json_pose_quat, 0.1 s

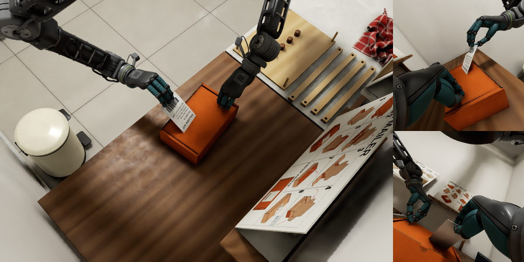R 90 -179 148, 80 33 -50, 46 18 87, 0, tips 16 43 122, 21 55 124, 4 57 125, -12 54 122. L 157 -14 87, -1 -28 -96, -37 89 -26, 0, tips 14 -43 122, 22 -51 126, 4 -50 124, -12 -51 121. Base. Camera 580 -443 1079, -34 27 -90, 53 84 5
{"right": {"position": [0.090, -0.179, 0.148], "rotation": [0.278, 0.485, 0.717, 0.417], "gripper": 0.000, "thumb": [0.016, 0.043, 0.122], "index": [0.021, 0.055, 0.124], "middle": [0.004, 0.057, 0.125], "ring": [-0.012, 0.054, 0.122]}, "left": {"position": [0.157, -0.014, 0.087], "rotation": [0.030, 0.188, -0.972, 0.137], "gripper": 0.000, "thumb": [0.014, -0.043, 0.122], "index": [0.022, -0.051, 0.126], "middle": [0.004, -0.050, 0.124], "ring": [-0.012, -0.051, 0.121]}, "base": [0.000, 0.000, 0.000]}

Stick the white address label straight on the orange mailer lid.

{"right": {"position": [0.106, -0.155, 0.151], "rotation": [0.282, 0.491, 0.712, 0.415], "thumb": [0.016, 0.047, 0.121], "index": [0.021, 0.052, 0.123], "middle": [0.004, 0.055, 0.124], "ring": [-0.012, 0.052, 0.122]}, "left": {"position": [0.156, -0.013, 0.085], "rotation": [0.031, 0.188, -0.972, 0.136], "thumb": [0.014, -0.044, 0.122], "index": [0.022, -0.050, 0.126], "middle": [0.004, -0.049, 0.125]}}
